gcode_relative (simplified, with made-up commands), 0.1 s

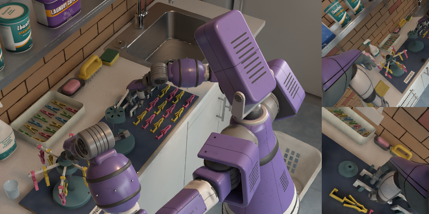R 563 -245 57, 0 -1 -100, 100 -3 0, 17, tips 16 31 124, 24 63 126, 6 63 125, -10 40 66. L 329 399 449, 0 0 -100, -92 39 0, 90, tips 15 6 124, 23 -99 125, 6 -99 125, -10 -40 66. Base. Camera -263 1072 1477, 35 -65 -68, -88 -48 1

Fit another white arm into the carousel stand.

T1 G91 G1 X-0.6 Y0.0 Z-1.5 A0.0 B0.0 C0.0 S17.8
T2 G91 G1 X0.0 Y0.0 Z0.0 A0.0 B0.0 C0.0 S90.2
